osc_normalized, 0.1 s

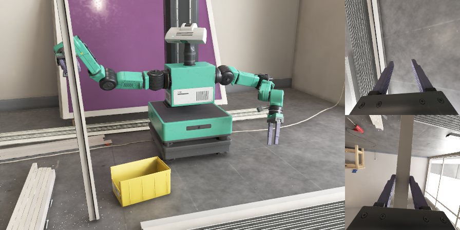R 457 -593 588, 96 18 -21, -18 98 1, 38. L 457 295 178, 39 -26 -88, -91 0 -41, 50. Camera 1699 -517 791, -92 23 -31, 25 97 -2

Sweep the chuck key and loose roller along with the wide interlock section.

[-0.045, -0.003, 0.006, -0.004, 0.016, -0.007, 0.27, 0.000, 0.000, 0.000, 0.000, 0.000, 0.000, -0.25]
